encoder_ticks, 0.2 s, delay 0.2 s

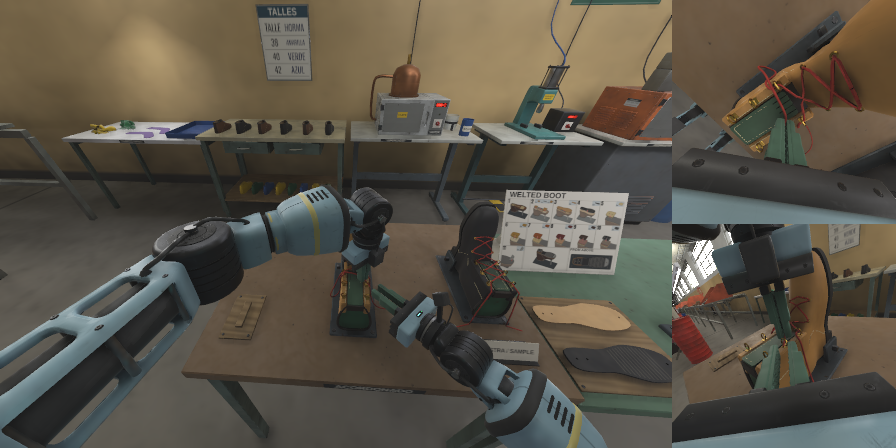R joints 30 35 -40 112 -142 12 -2, 500 -75 147, 70 71 -8, 71 -71 -1, 13. L joints 99 -1 -88 59 -98 88 -78, 543 -34 155, 0 0 -100, 67 -74 0, 1. Torso joints 478. Base. Camera 149 6 614, 80 6 -60, 7 -100 0
2388,2445,1596,3318,427,2184,2029,13,3173,2037,1051,2721,934,3053,1166,1,478,0,0,2048

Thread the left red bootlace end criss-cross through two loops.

2388,2445,1596,3318,427,2183,2029,13,3173,2036,1051,2723,934,3053,1170,2,478,0,0,2048
